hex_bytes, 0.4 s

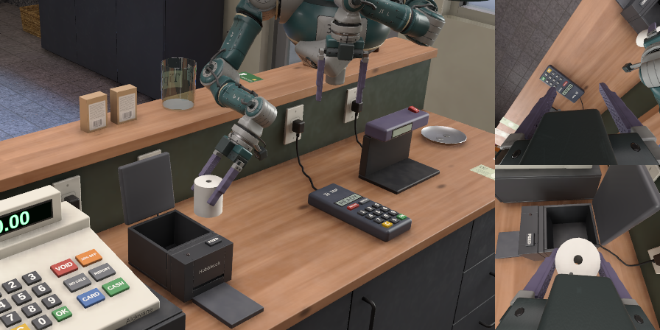R -56 828 1599, -53 77 -35, -55 0 84, 64. L 241 605 1682, 0 100 0, -100 0 1, 80. Camera 990, 2 42 91, 100 -5 0

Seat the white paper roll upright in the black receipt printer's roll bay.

B1B73DA1D91B8146B4566800800800800800800000
